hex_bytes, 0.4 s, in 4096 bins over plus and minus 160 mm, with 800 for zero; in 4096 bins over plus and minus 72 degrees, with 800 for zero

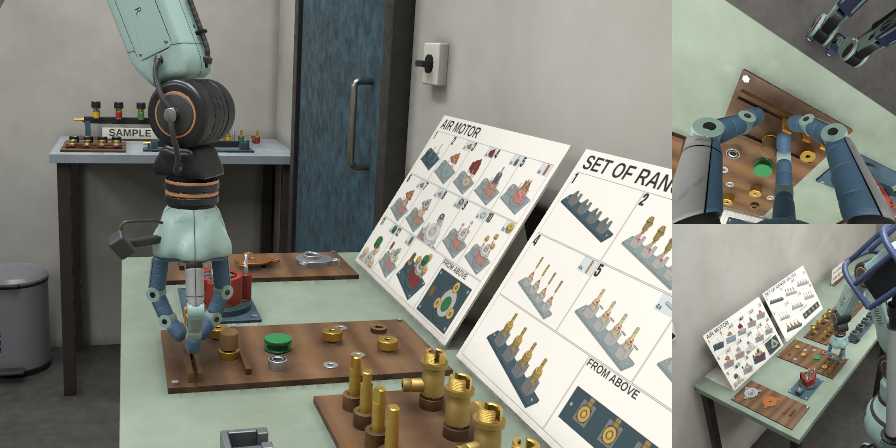R -154 327 875, 0 100 0, -25 0 97, 24, tips 0 -34 147, 11 6 147, -12 7 146. Base. Camera 364, 1 22 98, 100 -4 0

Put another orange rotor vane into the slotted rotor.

7F980280D800800800E388008008007AF7D87F18467C77F5800800800
